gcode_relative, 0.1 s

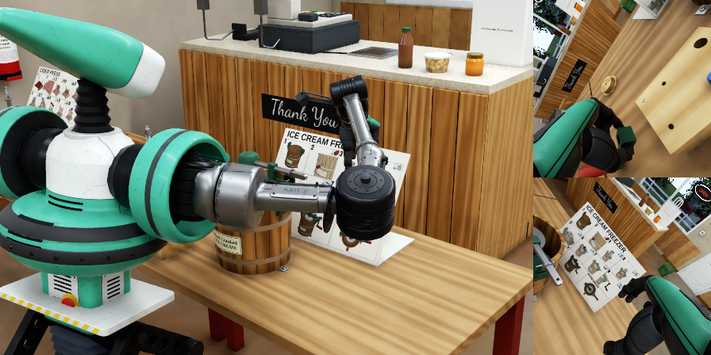R 521 -301 333, 5 2 -100, 98 21 5, 71, tips 14 4 124, 24 89 126, 6 90 126, -10 41 67, -21 39 59. L 514 411 73, 9 25 -97, -96 28 -1, 10, tips 16 -30 124, 15 -66 125, 6 -45 62, -10 -43 56, -22 -42 51. Base. Camera -757 -897 846, 78 51 -36, 53 -85 -4

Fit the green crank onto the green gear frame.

T1 G91 G1 X0.0 Y0.0 Z0.0 A0.0 B0.0 C0.0 S70.4
T2 G91 G1 X0.0 Y0.2 Z12.9 A0.0 B0.0 C0.0 S0.0
